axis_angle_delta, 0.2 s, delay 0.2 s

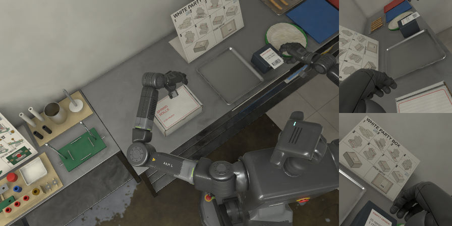R 582 -257 992, 37 20 -91, 80 43 42, 30, tips 15 24 124, 21 69 125, 4 70 125, -13 70 122, -28 72 109. L 497 290 1015, -6 -9 -99, -61 79 -3, 84, tips 15 2 124, 21 -96 126, 4 -96 126, -12 -97 122, -27 -97 106. Base. Camera -170 388 2261, 41 -3 -91, -18 -98 -5

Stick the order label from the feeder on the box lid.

right position: 0.1 0.1 0.0; rotation: -0.85 0.53 -0.03 0.1; gripper: 3.0; thumb: 0.0 0.0 0.0; index: 0.0 0.0 0.0; middle: 0.0 0.0 0.0; ring: 0.0 0.0 0.0; little: 0.0 0.0 0.0
left position: 0.1 0.2 -0.1; rotation: -0.89 -0.33 0.32 0.2; gripper: 8.3; thumb: 0.0 0.0 0.0; index: 0.0 0.0 0.0; ring: 0.0 0.0 0.0; little: 0.0 0.0 0.0
base: -0.7 -0.1 -3.0
